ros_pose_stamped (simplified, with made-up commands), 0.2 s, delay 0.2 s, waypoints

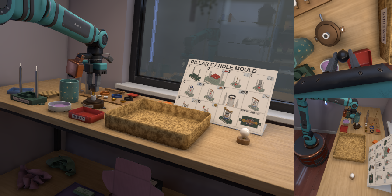R 733 70 106, 0 1 -100, -12 -99 -1, 33. Camera -238 -645 377, 88 40 -24, 43 -90 9
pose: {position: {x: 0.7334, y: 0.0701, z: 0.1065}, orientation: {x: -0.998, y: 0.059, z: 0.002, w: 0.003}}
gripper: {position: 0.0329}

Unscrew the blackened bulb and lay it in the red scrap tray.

pose: {position: {x: 0.6799, y: 0.0338, z: 0.0964}, orientation: {x: -0.996, y: 0.093, z: 0.001, w: -0.002}}
gripper: {position: 0.0229}
